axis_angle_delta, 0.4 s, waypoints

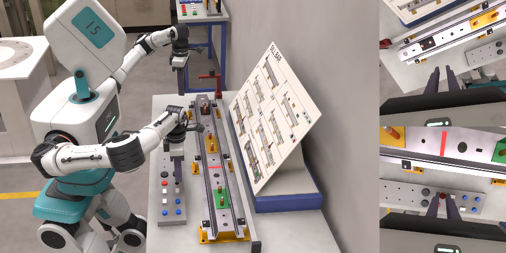R 393 -31 70, 0 0 -100, 23 -97 0, 20. L 337 350 213, 0 0 -100, 0 -100 0, 22. Base. Camera 648 -1070 982, -16 82 -55, 98 18 -3

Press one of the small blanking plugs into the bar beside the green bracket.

right position: 8.8 -10.0 4.7; rotation: -0.42 0.85 -0.32 0.1; gripper: 0.0
left position: 0.0 0.0 0.0
base: 0.0 0.0 0.0
